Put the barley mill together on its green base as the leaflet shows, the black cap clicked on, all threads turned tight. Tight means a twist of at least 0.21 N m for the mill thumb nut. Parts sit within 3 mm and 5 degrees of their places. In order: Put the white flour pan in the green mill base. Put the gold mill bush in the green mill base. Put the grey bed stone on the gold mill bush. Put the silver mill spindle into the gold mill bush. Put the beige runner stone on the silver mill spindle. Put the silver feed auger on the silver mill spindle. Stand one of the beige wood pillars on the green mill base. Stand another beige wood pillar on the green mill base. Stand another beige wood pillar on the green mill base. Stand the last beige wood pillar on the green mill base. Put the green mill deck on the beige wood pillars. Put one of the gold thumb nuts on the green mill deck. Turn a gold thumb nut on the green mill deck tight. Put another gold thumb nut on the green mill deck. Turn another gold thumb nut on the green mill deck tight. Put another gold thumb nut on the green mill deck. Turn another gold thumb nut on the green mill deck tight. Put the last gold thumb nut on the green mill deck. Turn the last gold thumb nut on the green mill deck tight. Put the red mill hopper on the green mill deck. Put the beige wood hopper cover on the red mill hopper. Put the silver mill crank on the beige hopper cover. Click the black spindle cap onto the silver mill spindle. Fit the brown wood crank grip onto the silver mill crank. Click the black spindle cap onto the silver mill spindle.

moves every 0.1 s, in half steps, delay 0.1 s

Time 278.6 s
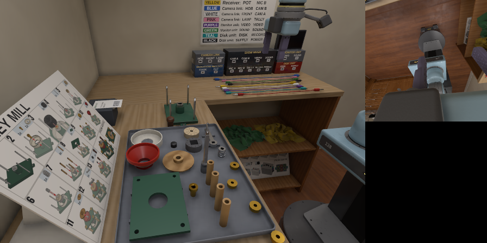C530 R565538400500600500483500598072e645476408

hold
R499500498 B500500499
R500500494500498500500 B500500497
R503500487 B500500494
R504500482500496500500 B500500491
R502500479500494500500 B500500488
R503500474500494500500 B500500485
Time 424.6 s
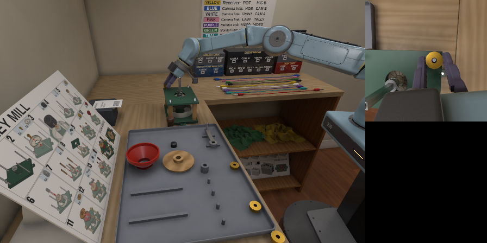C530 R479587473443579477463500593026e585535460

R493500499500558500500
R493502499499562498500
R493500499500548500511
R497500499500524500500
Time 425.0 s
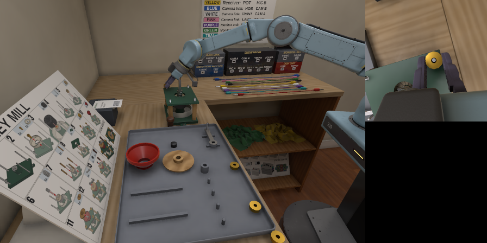C530 R478587474438579500499500600025e585525453

hold
hold
R501500497500486500500
R505502493500460500500
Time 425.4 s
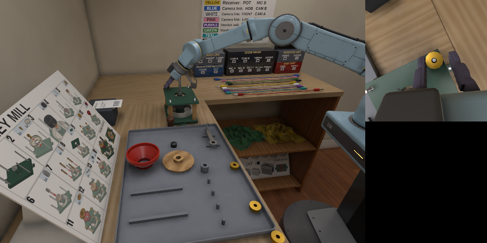C530 R477587474438579506510500599037e584524449

R507502496500442500500
R507498501500436500500
R506498503498448501487
hold
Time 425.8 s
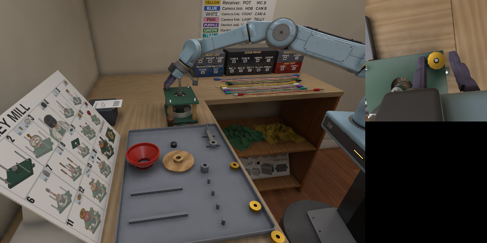C530 R479587473441579484473500596037e586531459

R501500502500494500500
hold
hold
hold
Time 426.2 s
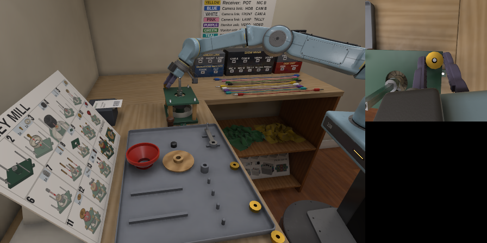C530 R479587473443579477463500593027e585536461

R497500499500514500494
R496500500500540500500
R491500500500558500500
R492500502500562500500
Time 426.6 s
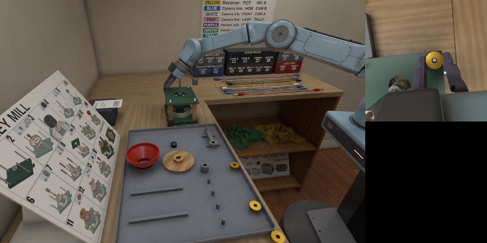C530 R478587473439578488481500598027e586531459

R494500501500548500510
R496500502500524500509
hold
R501500502
